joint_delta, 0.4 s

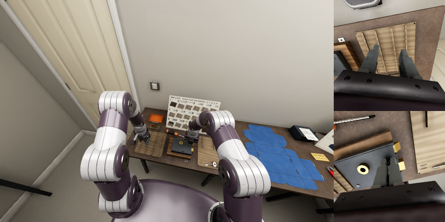R joints -18 39 32 79 -1 29 -155, 466 -57 987, 0 -1 -100, -11 -99 1, 8. L joints 13 15 39 103 1 22 -33, 379 261 1046, 0 -1 -100, 33 94 -1, 46. Torso joints 867. Base. Camera 23 19 1746, 69 15 -70, 22 -98 0

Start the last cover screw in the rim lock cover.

R500503501498500498500492 B500500500
